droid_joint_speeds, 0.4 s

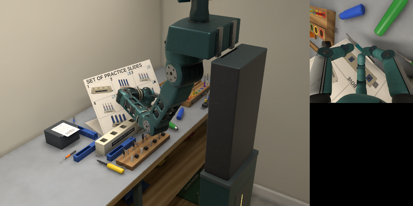R joints 18 25 77 -78 -88 -98, 455 -334 77, -10 -62 -78, 24 74 -63, 15, tips 0 -27 153, 9 5 150, -8 5 149. Torso joints 714. Base. Camera -495 912 922, 54 -70 -46, -80 -60 -2

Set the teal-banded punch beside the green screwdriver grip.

[0.03, 0.04, -0.45, -0.02, 0.07, 0.28, 1.00, 0.000, 0.000, 0.000, 0.000, 0.000, 0.000, 0.000, 0.000, 0.000, 0.000, 0.000, 0.000, 0.000]
